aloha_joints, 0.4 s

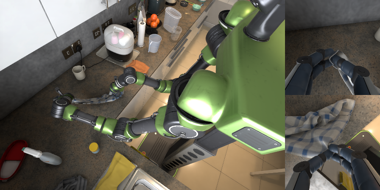R joints -37 9 108 6 -73 165, 492 85 1061, 12 -1 -99, -63 -77 -7, 0, tips 0 -7 144, 12 1 145, -12 4 147. L joints 17 26 75 50 -79 43, 768 312 1076, 78 0 -62, -13 -98 -15, 0, tips 0 4 145, 12 -6 147, -12 -3 146. Torso joints 774. Base. Camera 124 467 1903, 23 -49 -84, -84 -53 9
[0.298, 0.459, 1.314, 0.879, -1.382, 0.747, 0.00, 0.000, 0.004, 0.145, 0.012, -0.006, 0.147, -0.012, -0.003, 0.146, -0.641, 0.165, 1.890, 0.097, -1.280, 2.874, 0.00, 0.000, -0.007, 0.144, 0.012, 0.001, 0.145, -0.012, 0.004, 0.147, 0.774, 0.000, 0.000, 0.000]

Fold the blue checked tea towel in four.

[0.322, 0.434, 1.499, 0.896, -1.451, 0.817, 0.00, 0.000, -0.024, 0.126, 0.012, 0.018, 0.134, -0.012, 0.017, 0.134, -0.709, 0.172, 2.077, 0.027, -1.414, 2.878, 0.00, 0.000, 0.020, 0.127, 0.012, -0.018, 0.134, -0.012, -0.020, 0.133, 0.774, 0.000, 0.000, 0.000]
